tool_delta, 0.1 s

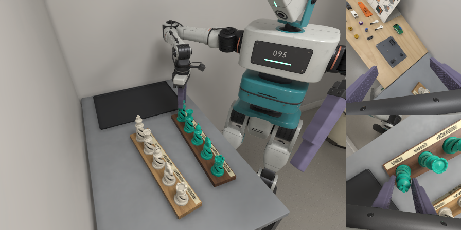R 36 585 835, 0 100 0, -29 0 -96, 40. L 256 286 199, -42 82 -38, -91 -40 14, 128. Camera 1506, -1 62 79, 100 1 0

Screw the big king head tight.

R500500500500500442500 L500500500
